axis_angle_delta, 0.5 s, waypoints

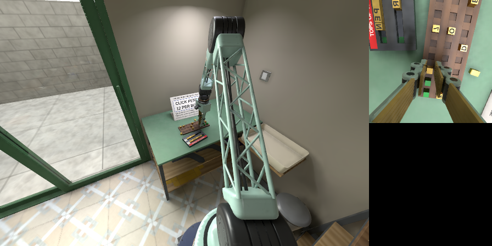R 781 -379 54, 0 0 -100, 100 -2 0, 19. Base. Camera 56 171 804, 68 -35 -64, -46 -89 0

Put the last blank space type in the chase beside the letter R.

position: -0.1 0.0 -0.8; gripper: 0.0
base: 0.0 0.0 0.0
